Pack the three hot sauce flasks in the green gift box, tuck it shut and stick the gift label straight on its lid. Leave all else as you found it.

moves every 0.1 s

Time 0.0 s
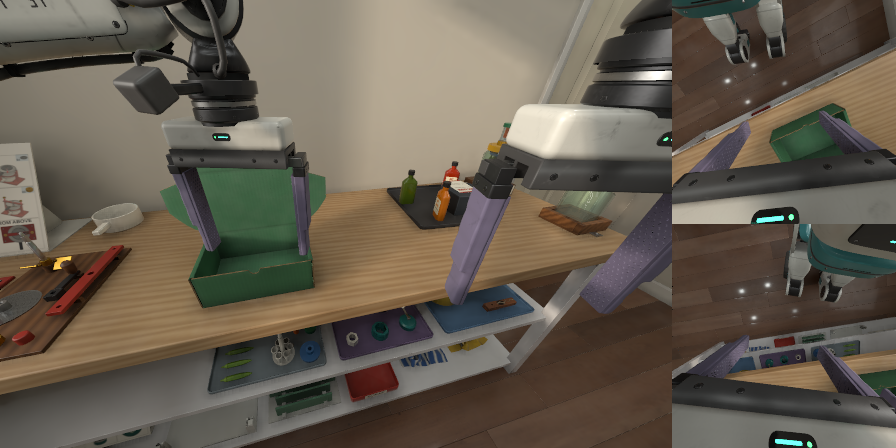C532 R549549290500600500400500507128e612496252 L471554318500600500400500507128e407499282 E504532

hold
R500498500 L500498500
R500494500e500494500 L500494500e500494500
R500488500e500487500 L500488500e500487500
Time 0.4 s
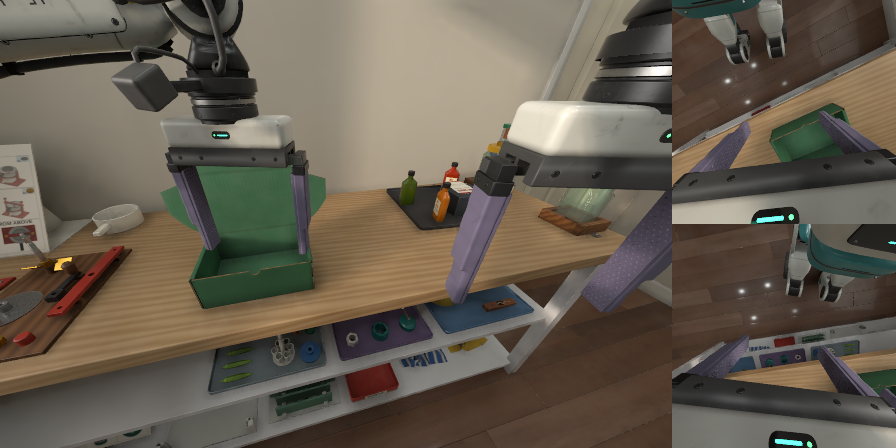C532 R549548290500600500400500507128e612496252 L471554318500600500400500507128e407500282 E504532

R500482500e500481500 L500482500e500481500
R500477500e500479500 L500477500e501479500
R500474500e499478500 L500474500e501478500
R500477500e499479500 L500476500e501479500
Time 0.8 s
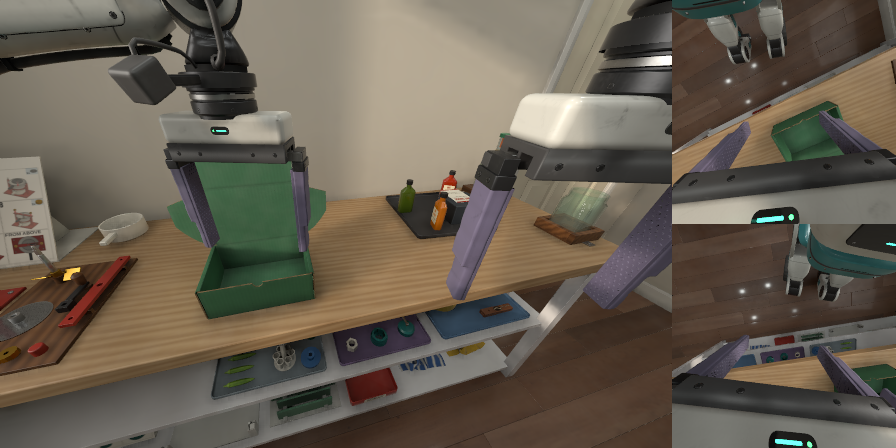C532 R549547290500600500400500507128e612496252 L471552318500600500400500507128e407500282 E504532

R500480500e500480500 L500479500e500480500
R500480500e500480500 L500480500e500480500
R500479500e500480500 L500480500e500479500
R500481500e500480500 L500481500e500480500
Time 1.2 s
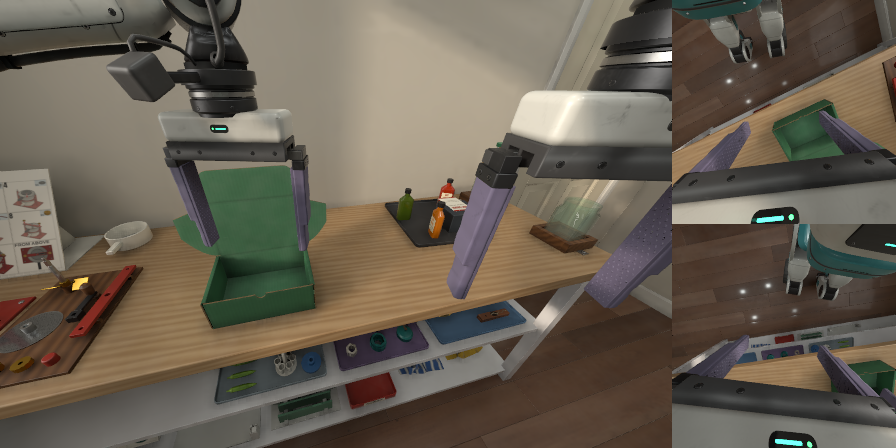C532 R549547290500600500400500507128e612496252 L471552318500600500400500507128e407499282 E504532

R500481500e500480500 L500481500e500480500
R500480500e500480500 L500481500e500480500
R500480500e500480500 L500480500e500480500
R500480500e500480500 L500480500e500480500
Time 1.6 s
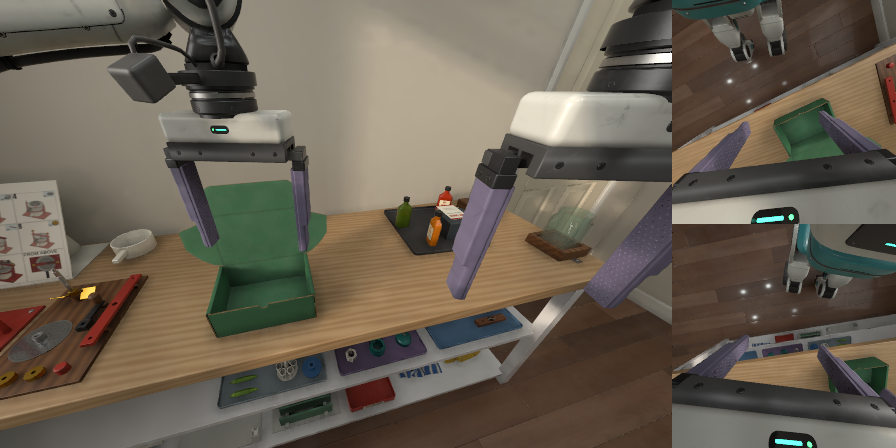C532 R549547290500600500400500507128e612496252 L471552318500600500400500507128e407499282 E504532

R500480500e500480500 L500480500e500480500
R500481500e500480500 L500481500e500480500
R500481500e500480500 L500481500e500480500
R500483500e501481500 L500482500e499481501
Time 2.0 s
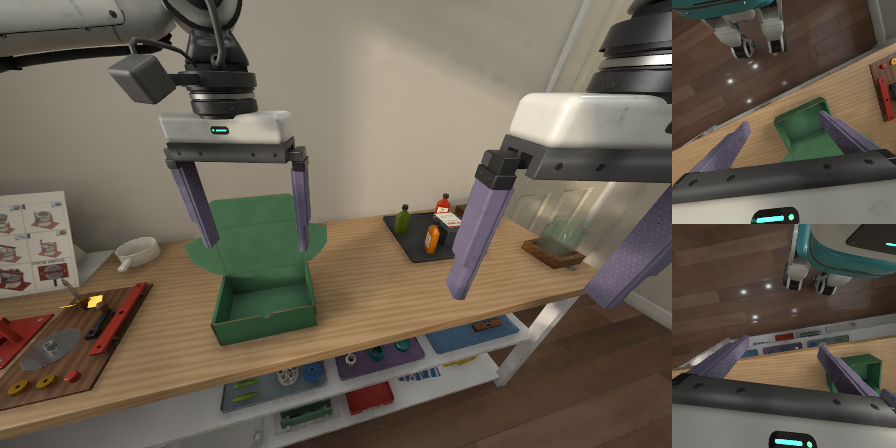C532 R549547290500600500400500507128e612496252 L471552318500600500400500507128e407499282 E504532

R500487500e502482501 L500487500e498482501
R500493500e501489500 L500494500
hold
hold
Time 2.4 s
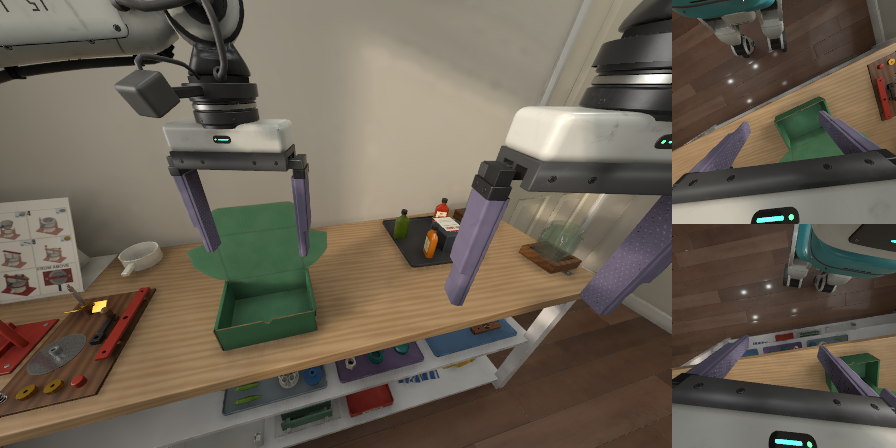C532 R549549290500600500400500507128e612496252 L471554318500600500400500507128e406499282 E504532

hold
hold
R502500501501500500460 L498499501501500500460
R511503510506500500460 L487501507506500500460
R521505521511500499460 L474503514513500499460
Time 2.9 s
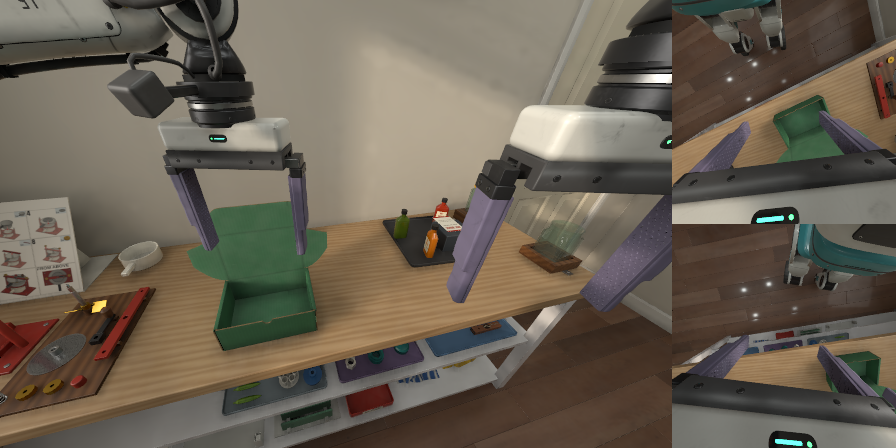C532 R551549292500600504400500507128e614497251 L469554319500600504400500507128e404499281 E504532

R532507531517500498500 L463503520519500498500
R541509538522500498460 L455503524522500498460
R545510542524500498479e530530474 L452504526524500499475e453523466
R545509543524500498500e527532473 L451503527525500499500e455529463
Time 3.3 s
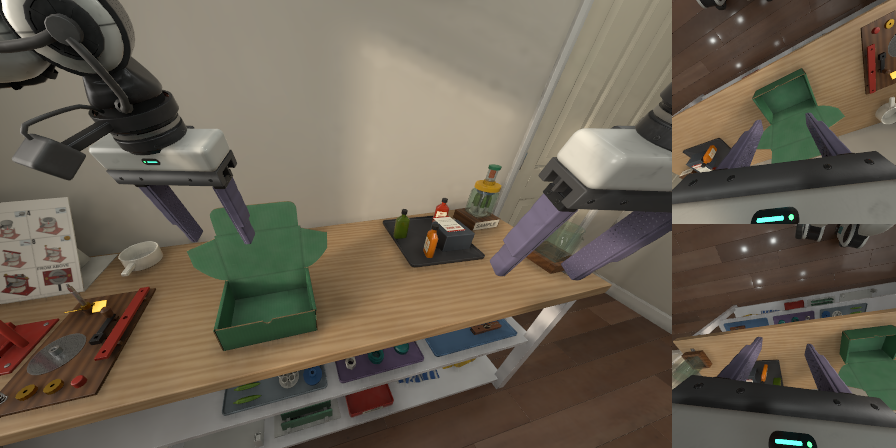C532 R567553307502595533400499507080e625507243 L451556329503594535400500507080e385507269 E504532

R544507542524500498500 L453502525523500499500e459536464
R542507539524500498500 L457502522521500499500e466538466
R537506534520501498500 L464502519518500499500
R529505527516501498500 L472501515514500499500
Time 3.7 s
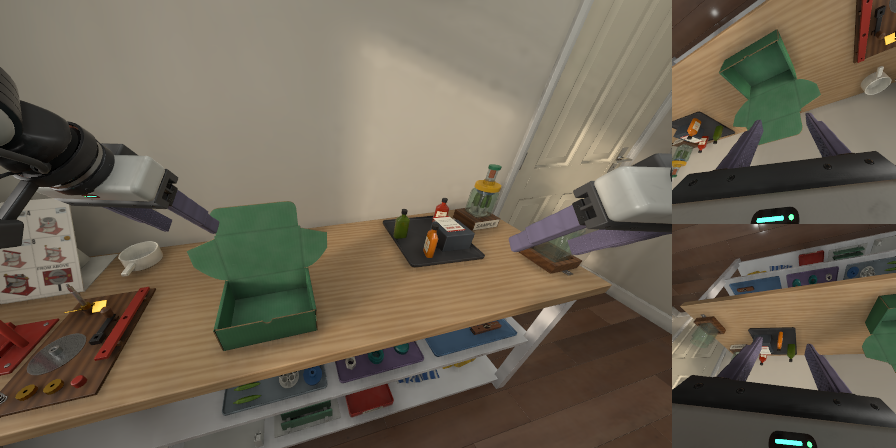C532 R585556324504579562400499507080e634523232 L432557339505578563400500508080e370523254 E504532

R520503519511500498500 L480501510510499500500
R512502511507500499500 L487500506506499500500
R506501505 L494500503503500500500
L498500501
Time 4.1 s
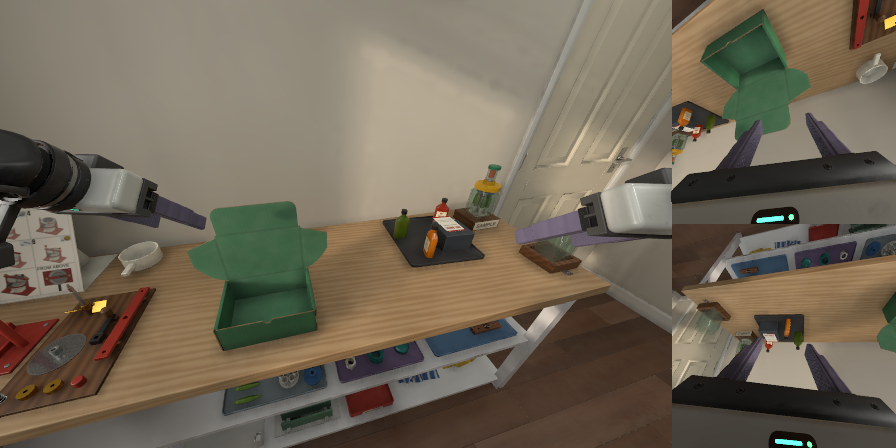C532 R591558330505571570400500507080e636529229 L426557342505571571400500508080e366530248 E504532

R500499500501500500500
hold
hold
hold
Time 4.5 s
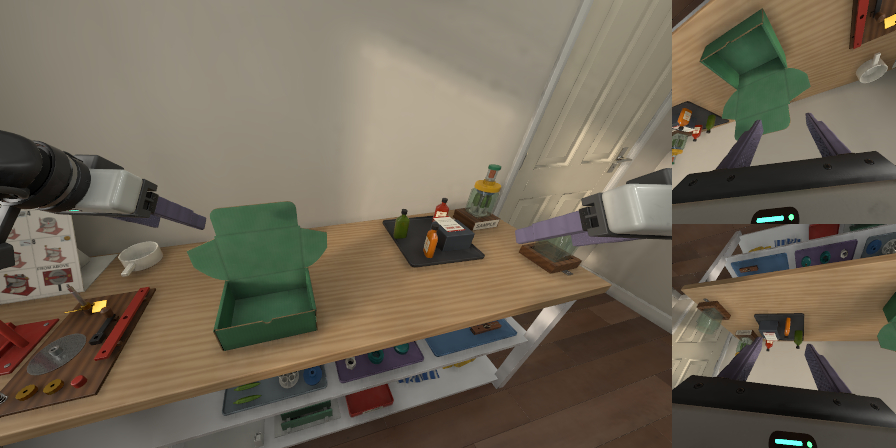C532 R591557330505571571400500507080e636529228 L426557342505571571400500507080e367530248 E504532

R508507497496507502504 L500497496499492492500
R517514494492515505500 L499495492499484484500
R524519491490521507500 L499493488498478478500
R527522488489525508500 L499492486498474474500
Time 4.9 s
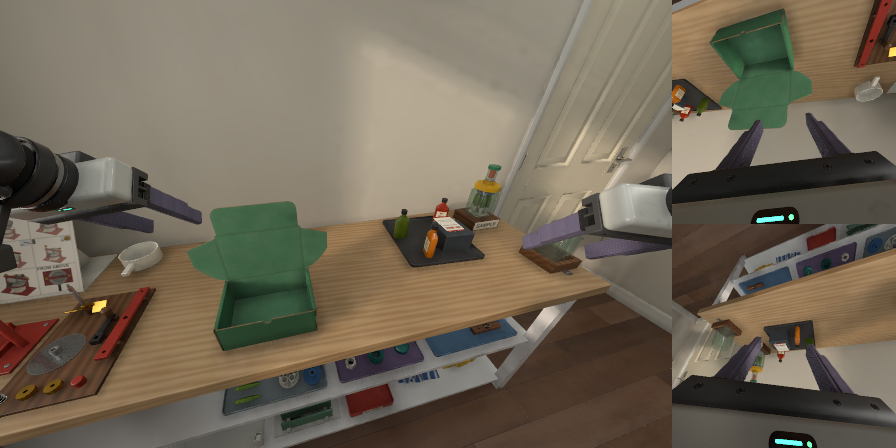C532 R597562327513577562404495526084e636528230 L426555338505571570403521487080e366531247 E504532

R529524487489528507500 L499490485498471472500
R531524487490529506500e496491509 L499491485498471471500
R531524486490530505500e496492510 L499491485497471471500
R531522485491531504500e496494512 L499491485497471471500
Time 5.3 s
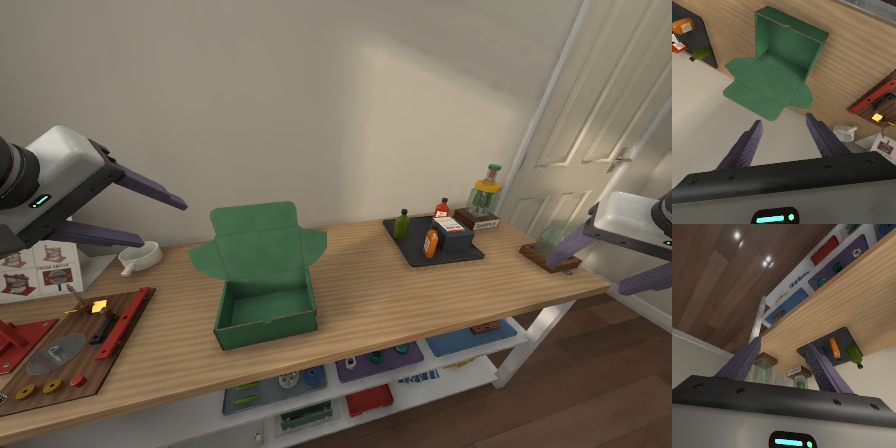C532 R610573322527588540425493565084e635526234 L425551332505571571434555449080e365532245 E504532

R529522486492530502500 L499491485498472471500
R527520488493528500500 L499492486498473472500
R521516490495522499500 L499493489498477478500
R515512493497516499500 L500495492498484484500
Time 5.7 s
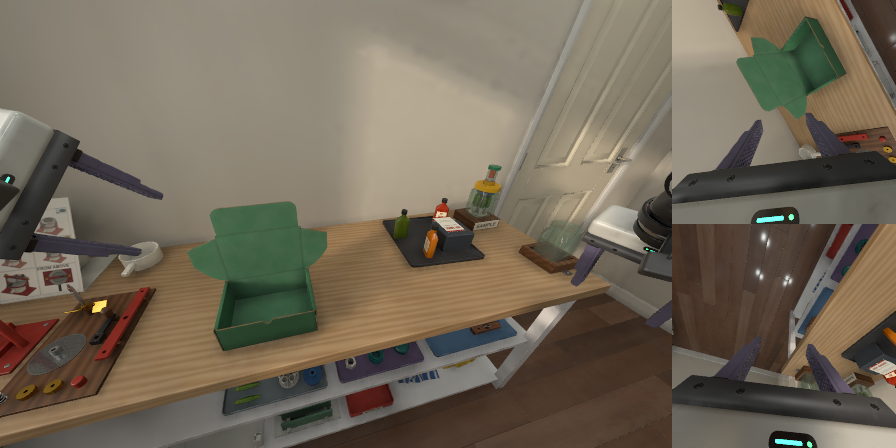C532 R622582316537591517457500590084e633524239 L425548326505571571484570431080e365533243 E504532

R509507495498509499500 L500497495499492491500
L500499498500497497500
hold
L500500501
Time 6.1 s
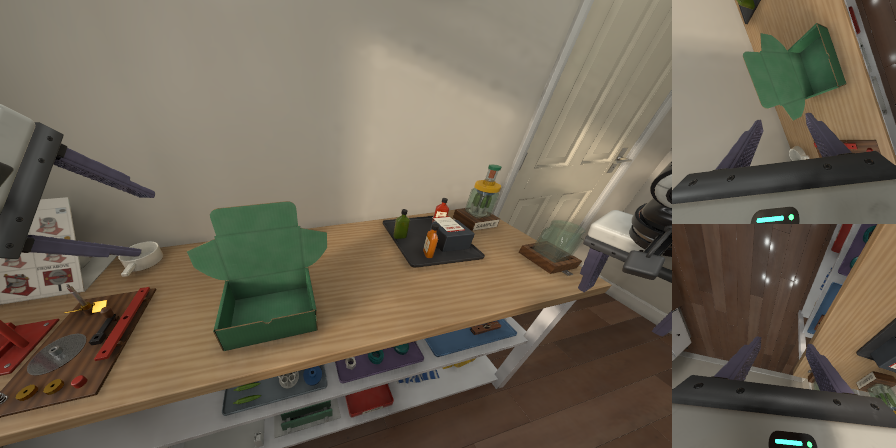C532 R624583315539591513464502593084e633524240 L425547325505571571495571430080e365534242 E504532

B501500499
B508500494
B521500484
B536499473
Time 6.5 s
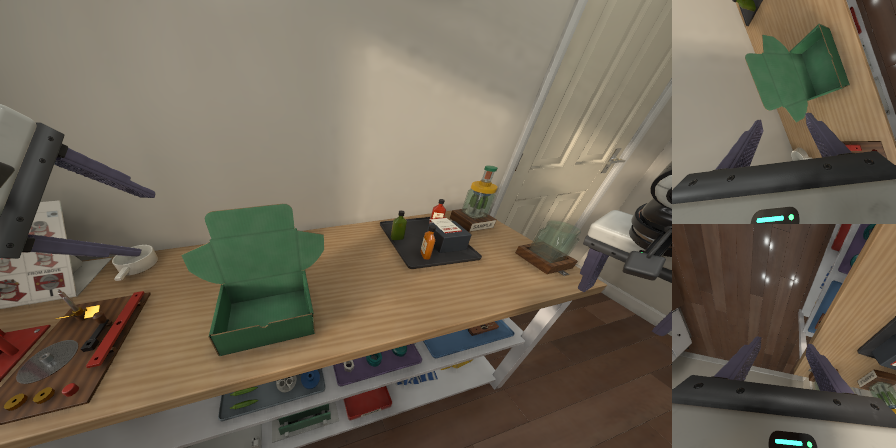C531 R624583315539591513464502593084e633525241 L425547325505570571495571430080e365534243 E504532

R501502503 L502502504 B548498464
B556498458
R501501500 L501500501 B559498456
B557498457
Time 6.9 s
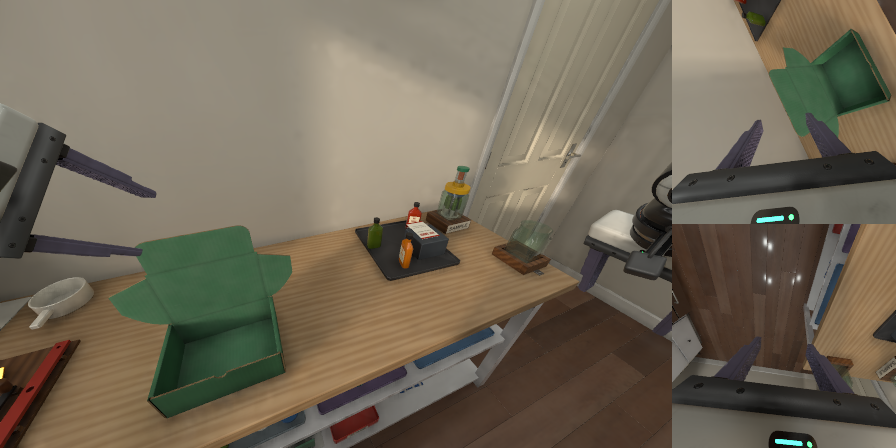C532 R624583315539591513464502593084e633524240 L425547325505571571495571429080e365533242 E504532

B551498462
B541499469
B528499479
B512499490
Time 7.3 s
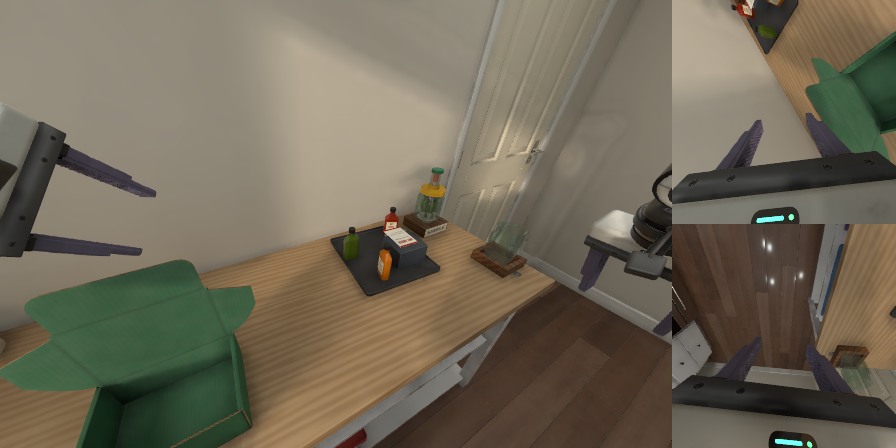C532 R624584315539591513464502593084e633524239 L425547325505571570495570429080e365533242 E504532

R499498499 L499499497 B502500502
B498500513
B499500524
L499500501 B500500533
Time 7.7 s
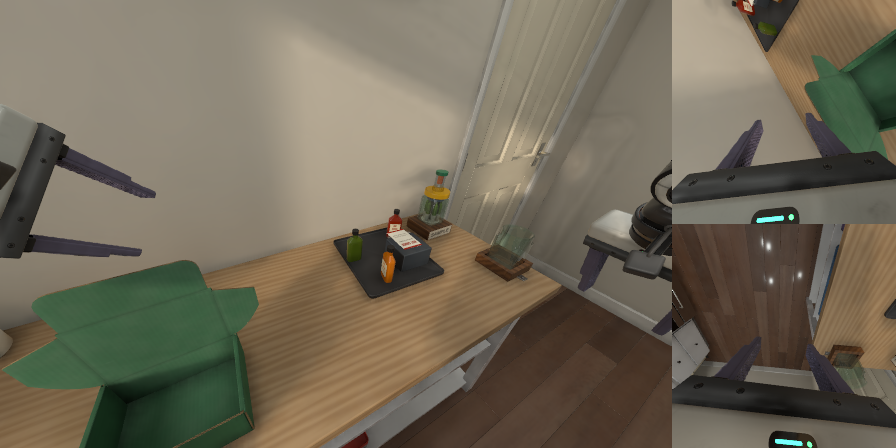C532 R624583315539591513464502593084e633524241 L425547325505571571495571429080e365534243 E504532

R499500501 L499500500 B500500542
B500500551
R499500500 L499500499 B501500559
R500500501 B501500566
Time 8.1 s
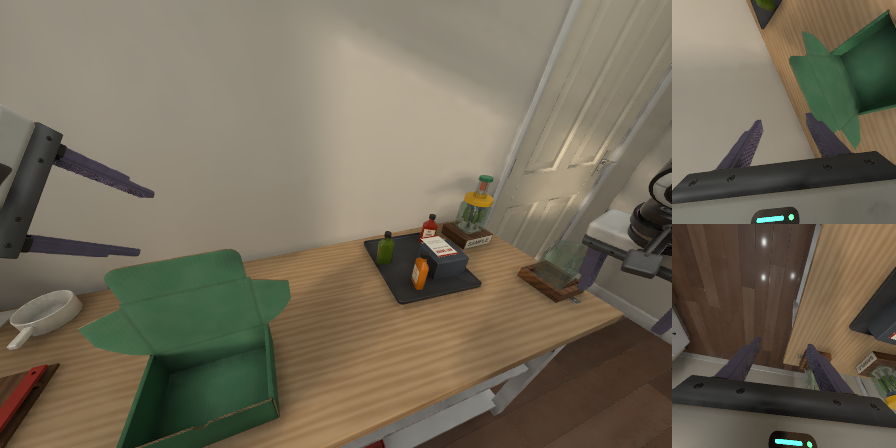C532 R623583316539591513464502593084e633524241 L425547325505571571495571430080e365534242 E504532

B500500571
R499500500 L499500499 B500500575
B500500578
B500500580
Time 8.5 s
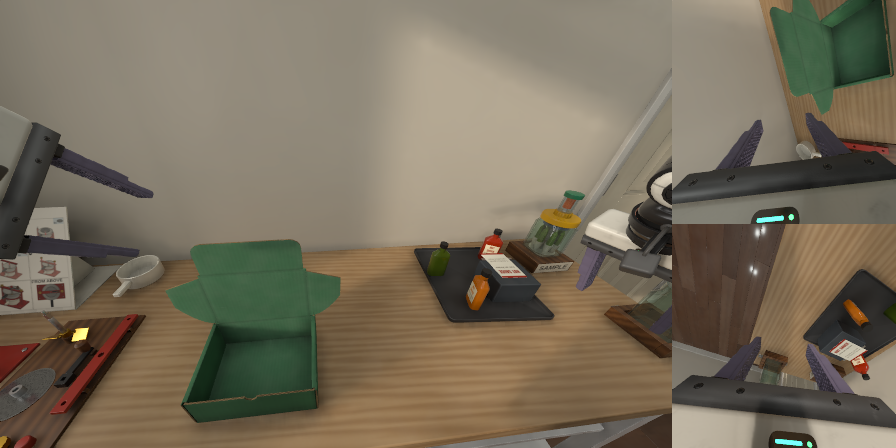C532 R623583316539591513464502593084e633524241 L425547324505571571495571430080e364534242 E504532

B500500579
B500500578
B500500575
B500500571
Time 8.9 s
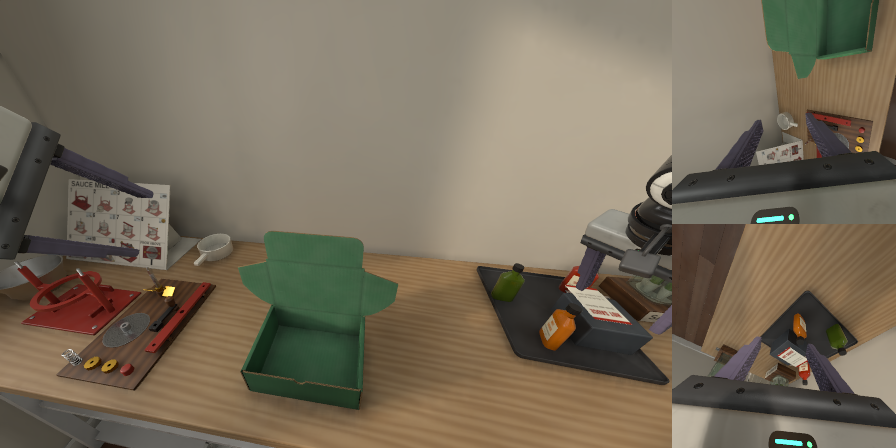C532 R623583316539591513464503593084e633524241 L425547324505571571495571430080e364534242 E504532

B500500565
B500500559
L501500500 B500500551
R501500500 B500500542
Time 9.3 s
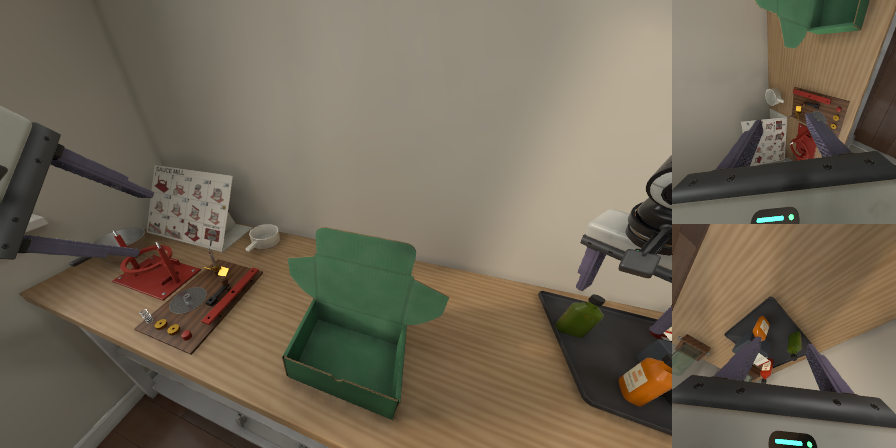C532 R623583316539591513464503593084e633524241 L425547324505571571495571430080e365534242 E504532

L501500501 B500500533
R501500499 B500500523
B500500513
R501500499 L501500500
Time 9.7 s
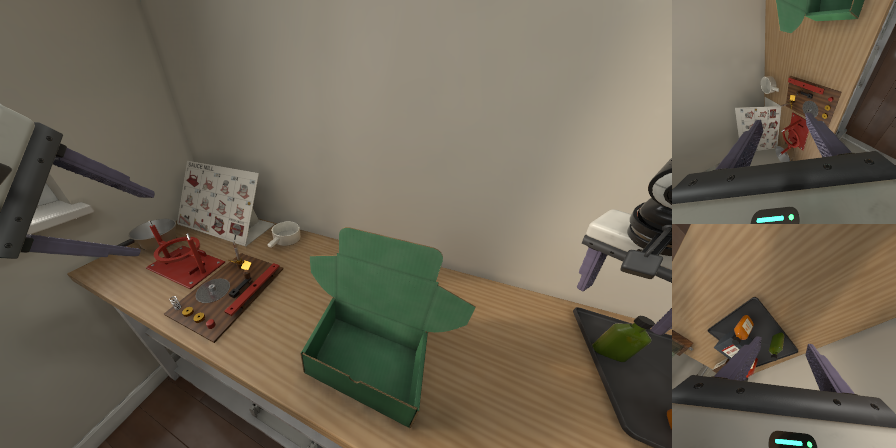C532 R624583315539591513464502593084e633524241 L425547325505571571495571430080e365534242 E504532

hold
hold
hold
hold
E493502
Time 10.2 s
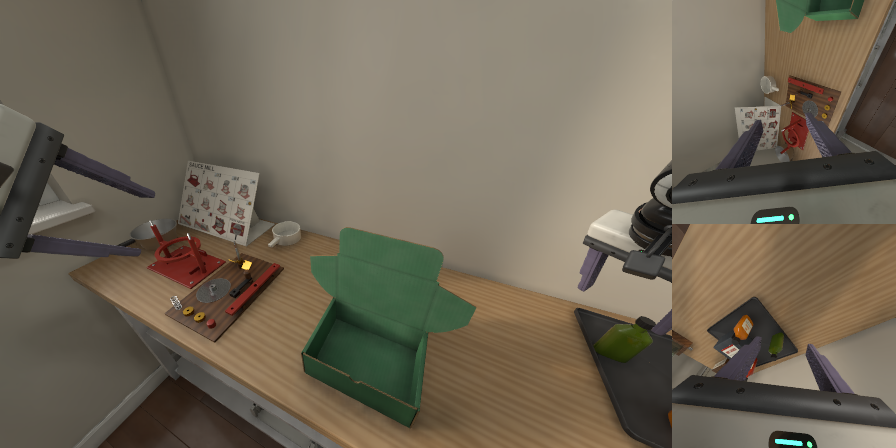C532 R624583315539591513464502593084e633524241 L425547325505571571495571429080e365534242 E504532

E471511
E439522
E411532
E398537
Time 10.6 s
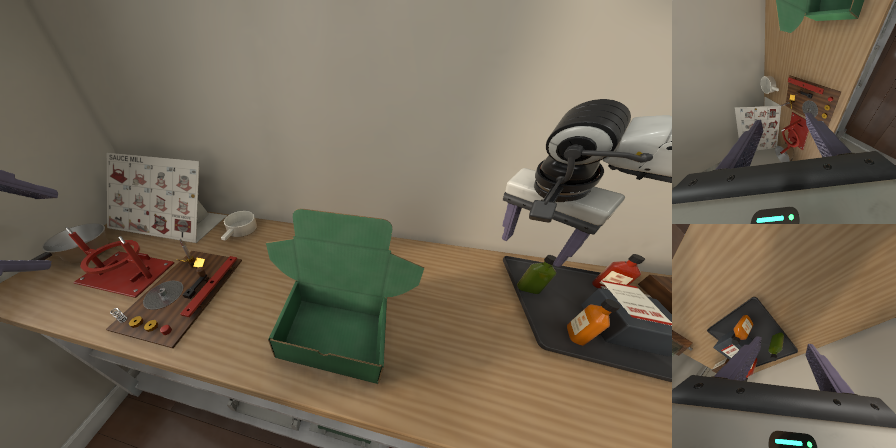C537 R597581345535591523441502581084e625522275 L403545302487571569514571431080e366532207 E489537

E407534
E434524
hold
hold
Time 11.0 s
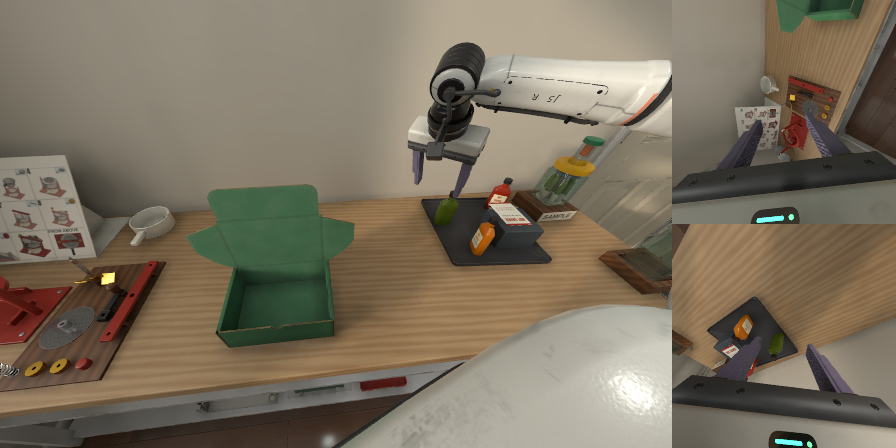C543 R561579368527591531421502561084e608520308 L386543273468571563532571437080e377530171 E473543

hold
hold
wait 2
R509506501499509498500 L494502489498501503500
R520513502499518496500 L488504478495503506500
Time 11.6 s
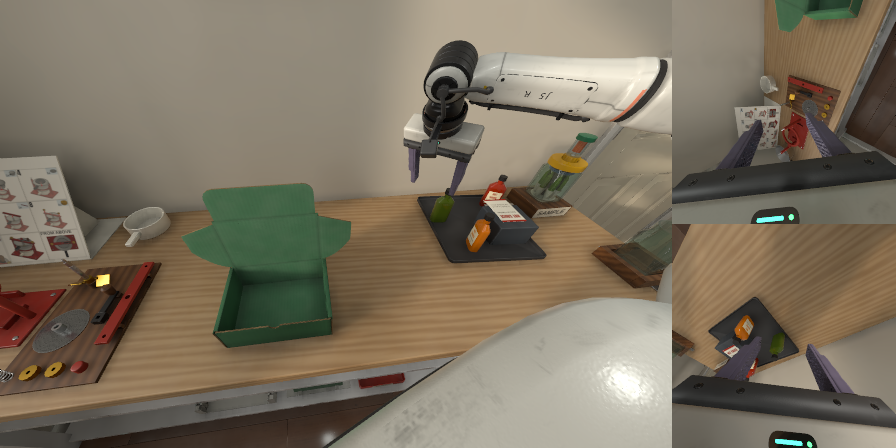C543 R561580368529591530424503565084e606520310 L385543270466571562531571436080e378531169 E473543

R528519503499526493500 L482505471492504510500
R534521504500532491500 L478507467489505513500
R536523504502534489500 L474508465486507515500
R536523504504533488500 L470509464483508517500
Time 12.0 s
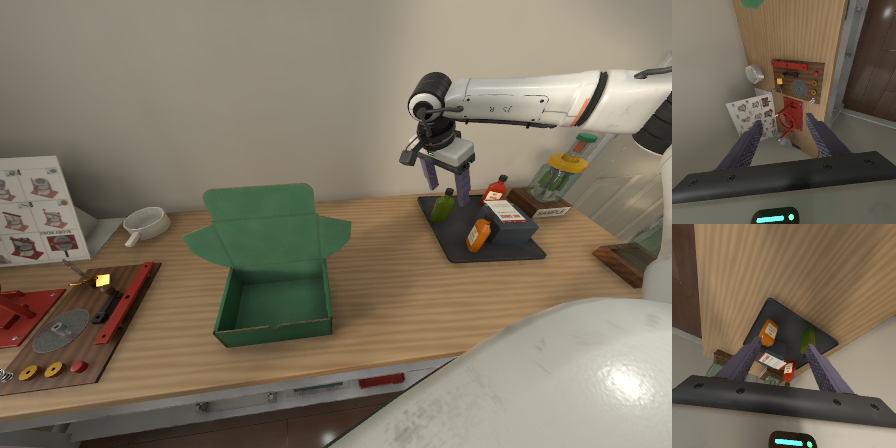C543 R575589370550586512460511591084e600521315 L376546257458573554513564424080e380539162 E473543

R535522504505531486500e477503515 L468509466481508519500
R534520504506530485500 L469510470479509519500
R529518504507526486500 L470509473478509518500
R524515502506520487500 L471508475478509516500
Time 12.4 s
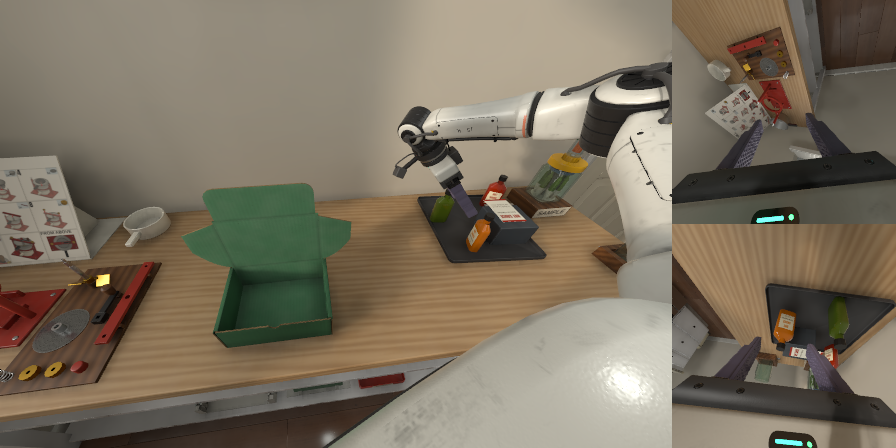C543 R590598372568573491506506600084e589524322 L362550243445574539487538409080e383544158 E473543

R517509501505513491500 L475507477479508514500e502507498
R510505501503507495500 L478507479481507513500
R504503501502503497500 L483505482484506510500
L488504485487504507500
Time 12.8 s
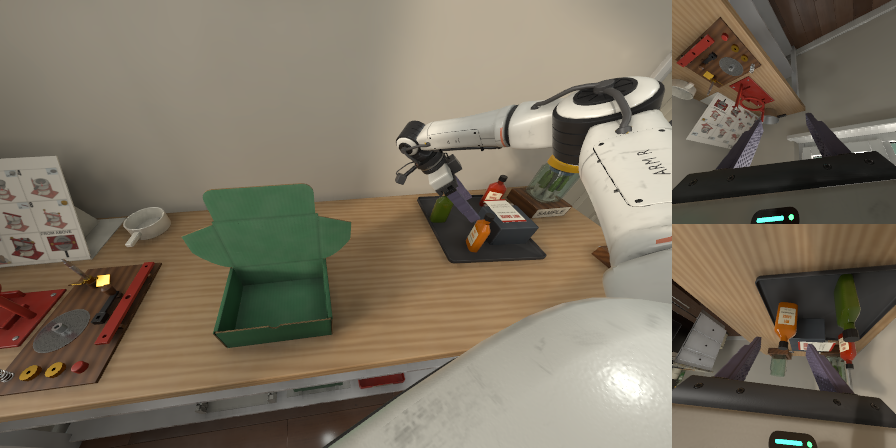C543 R595601372573567485521500598084e584528325 L353553234435572525472508404080e384548156 E473543

L493502491492502504500
hold
hold
hold
L500500500
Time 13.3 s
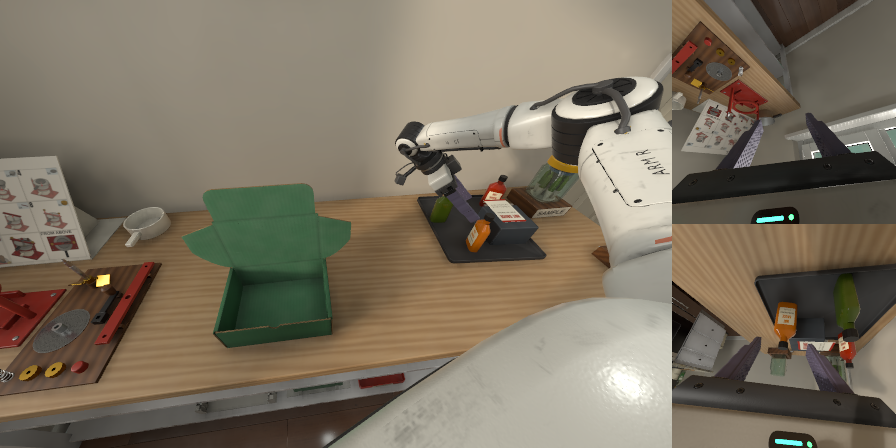C543 R595601372573567485521500598084e584528325 L351554231433571521470500405080e385548156 E473543

R501502500
R506511499
R512523498e508514498
R517533497e509519498
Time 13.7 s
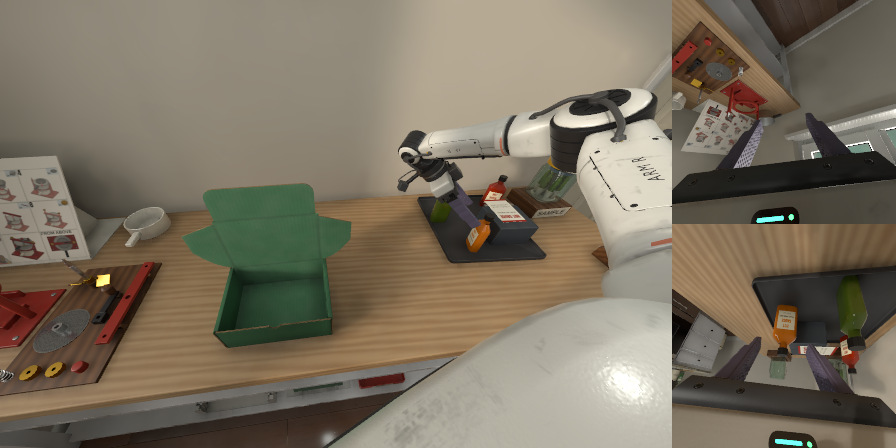C543 R598608372573567485520500598084e586530325 L351554231433571521470500405080e385548156 E473543

R520538496500499501500e509521499
R520536496e512521496
R519531496500499500500e509518497
R516523497e505512497
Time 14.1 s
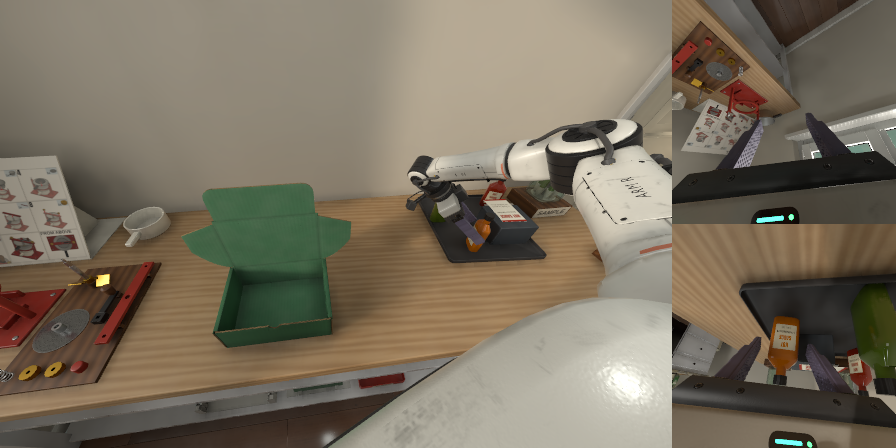C543 R607622370573567485520500598084e590539324 L351553231433571521470500405080e385548156 E473543

R512516498500500500460
R507509499500500501460
R503504499500500500460
R500501500500500500460
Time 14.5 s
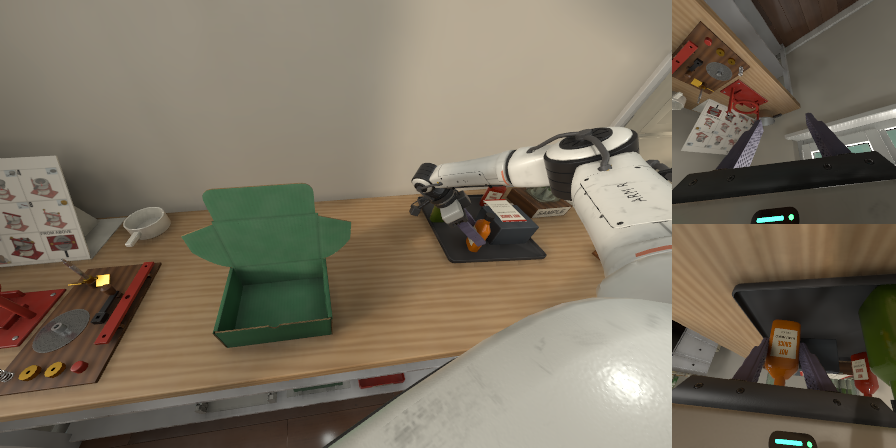C543 R609626369573567485520500598055e590541323 L351553231433571521470500405080e385548156 E473543

R500500500500500500460
R500500500500500500490
R500500500500500500490
R500500500500500500490
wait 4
R498483499501500500500
R495467497502500501500
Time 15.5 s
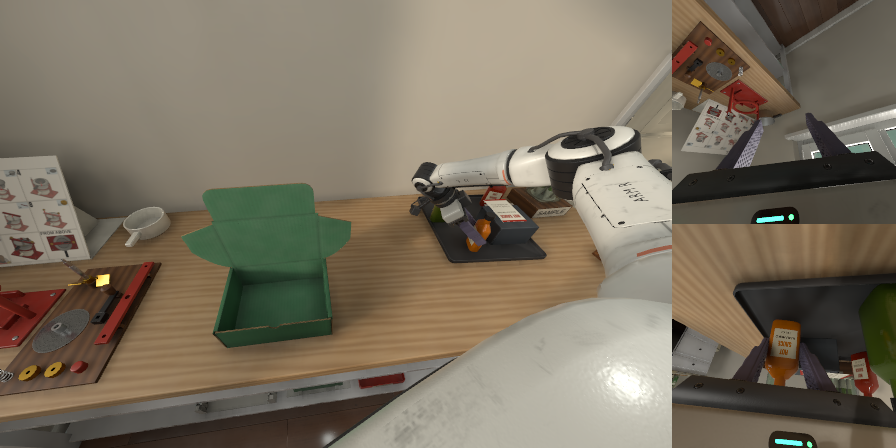C543 R609623369573567486519500598055e592540322 L351553231433571521470500405080e385548156 E473543

R481461487507502503500
R466465476513504504500
R455476469517505505500
R449487465519507507500
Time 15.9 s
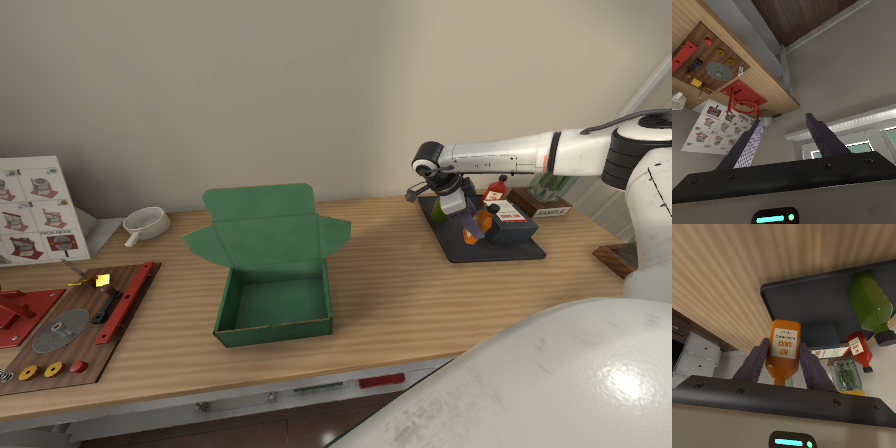C543 R596609361568573496524484596055e602533316 L351553231433571521470500405080e385548156 E473543

R446492464519508508500
R446493463519508509500e501496499
R445493463518508511500e495493503
R444493463517509512500e488493508
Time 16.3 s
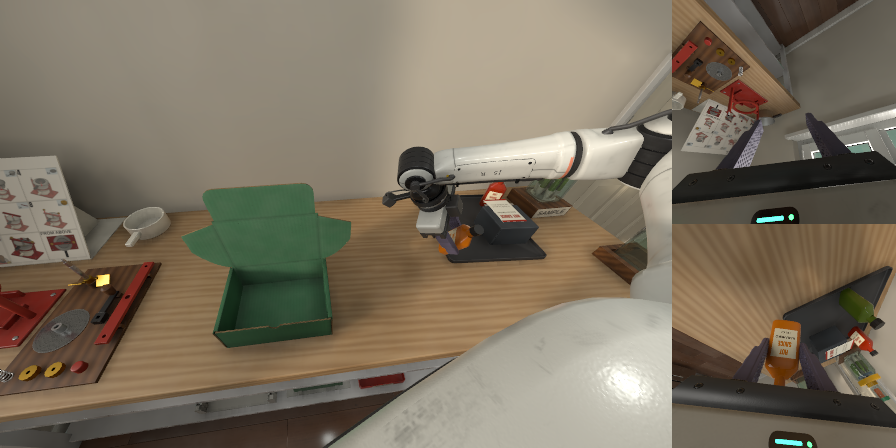C543 R573606345557581512537461584055e603532315 L351553231433571521470500405080e385548156 E473543

R443493466517509512500e478493514
R441493470517509512500e469492519
R439493471516509514500e460486520
R439493470515509515500e451480519
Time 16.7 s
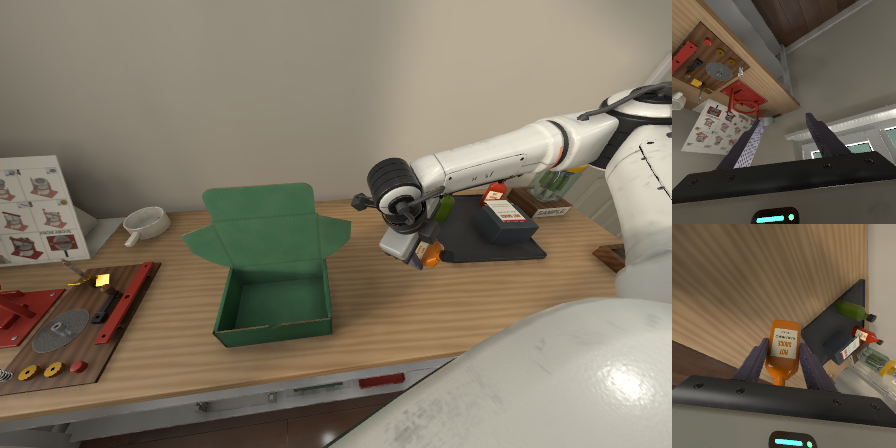C543 R548602331544586527556450566055e591527322 L351553231433571521470500405080e384547156 E473543

R438493471514509515500e443481518
R437495472514510516500e436478514
R436497473513510518500e433481508
R436497474513509518500e431489503
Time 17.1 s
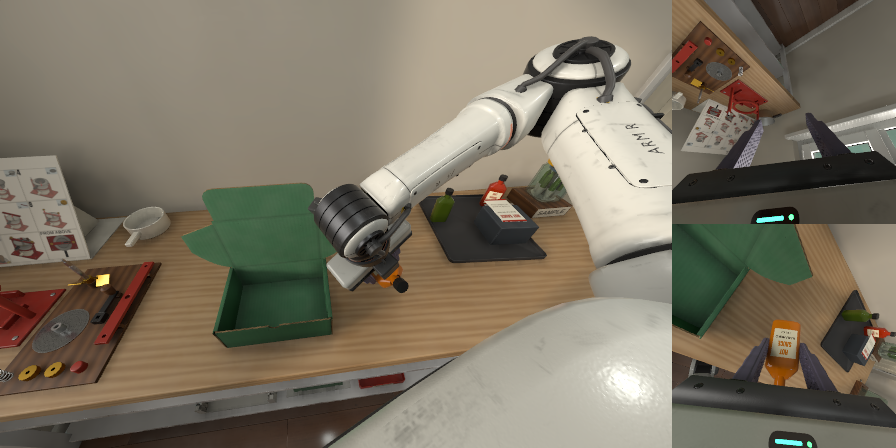C543 R522600320528586541575453546055e564518328 L351553231433571521470500405080e385548156 E473543

R434498476512509519500e430498498
R432500479512509520500e432501493
R431502485511509520500e437498487
R431504492510508520500e442494480
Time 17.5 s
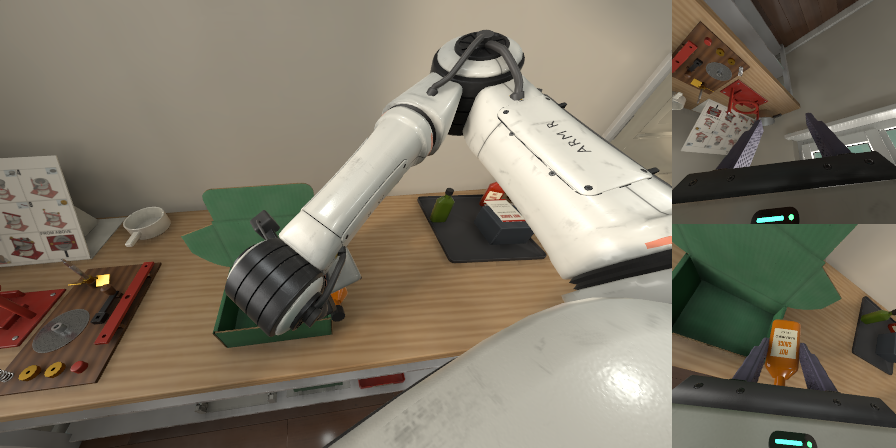C543 R494600311511583555591470528055e535517325 L351553231433571521470500405080e385548156 E473543

R431506502509508520500e453498481
R433508510508507519500
R443509516506505515500
R454509518504503512500
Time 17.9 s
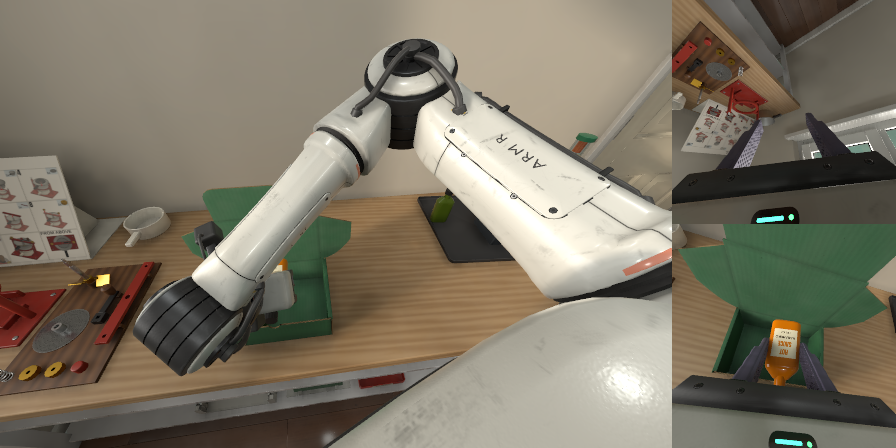C543 R466602315497577564599491515055e519519318 L351553231433571521470500405080e385548156 E473543

R468507515503502509500
R481504510502501505500
R491502504
R497501501500500501500
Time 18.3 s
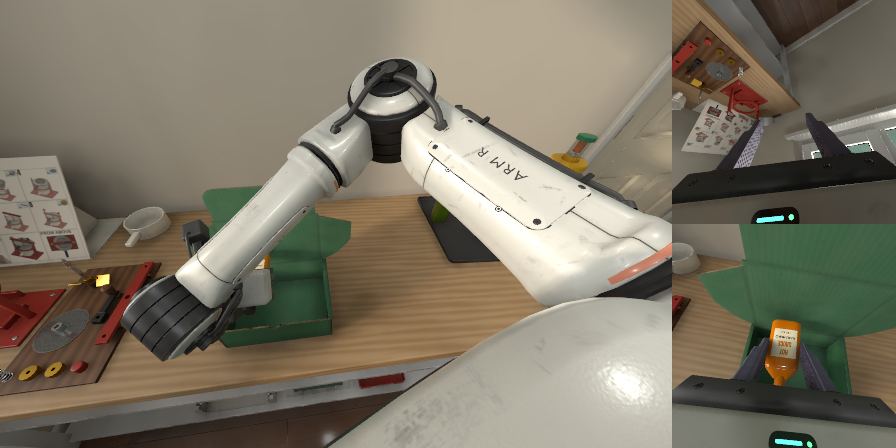C543 R457605319492575566599499513055e516522317 L351553231433571521470500405080e385548156 E473543

hold
hold
hold
R499513501
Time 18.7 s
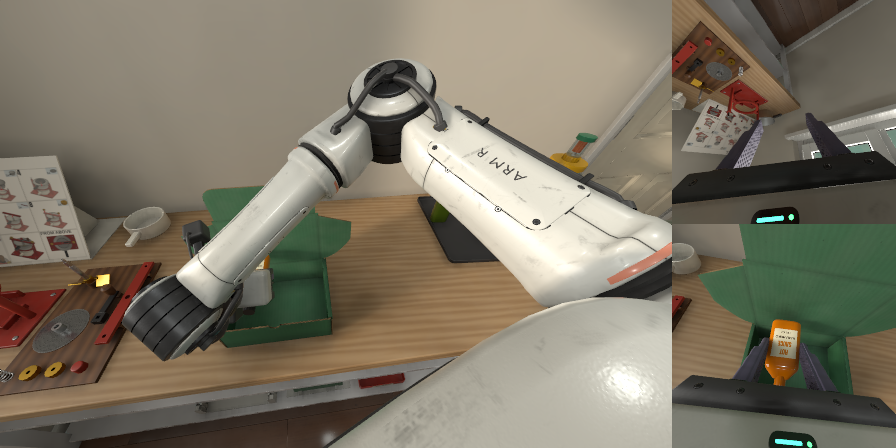C543 R457605320492575566599500513055e516523317 L351553231433571521470500405080e385548156 E473543

R499529503499500500500
R499542505
R499546506498499500500e493526499
R500543504
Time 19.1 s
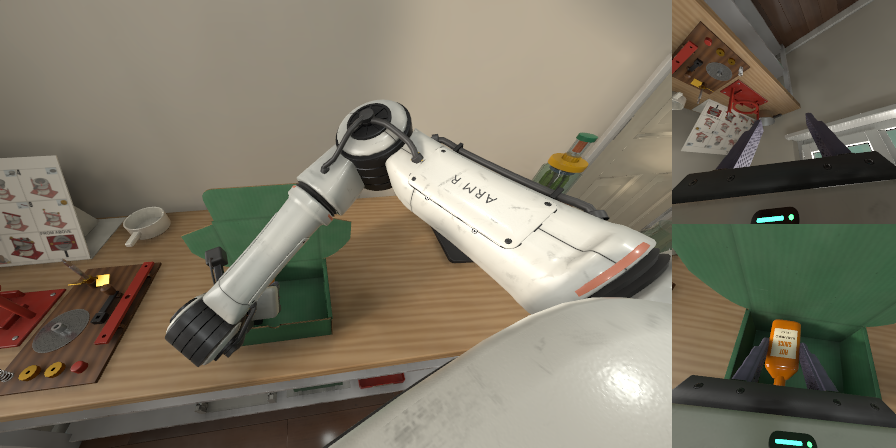C543 R456623322492576565599500513055e513532317 L351553231433571521470500405080e385548156 E473543

R500536502499500500500
R500529500
R500522500500500500510
R500511500500500500505
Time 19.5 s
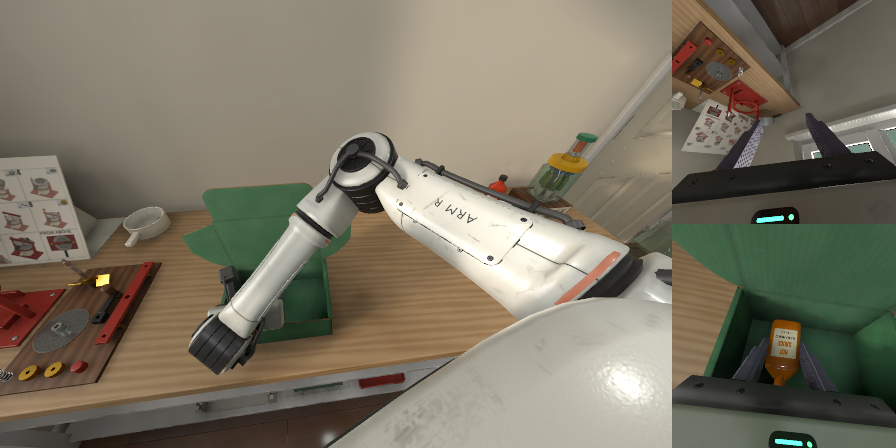C543 R456635322492576565599500513055e511541316 L351553231433571521470500405080e385548156 E473543

hold
R500502499
hold
hold
